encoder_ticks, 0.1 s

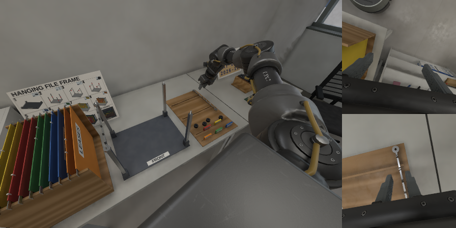R joints 94 60 -125 50 -45 20 -81, 585 -697 93, 34 -4 -94, -14 -99 0, 28. L joints -25 127 28 120 -70 27 142, 408 442 303, 0 0 -100, 0 100 0, 110. Torso joints 704. Base. Head -38 47. Camera 112 -49 642, 54 -42 -73, -62 -79 0
3122,2726,626,2613,1533,2271,1128,28,1763,3495,2364,3417,1255,2355,3667,110,704,0,0,2048,1615,2582

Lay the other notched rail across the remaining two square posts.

3123,2725,625,2612,1533,2274,1123,28,1764,3494,2364,3417,1254,2355,3666,110,704,0,0,2048,1615,2582
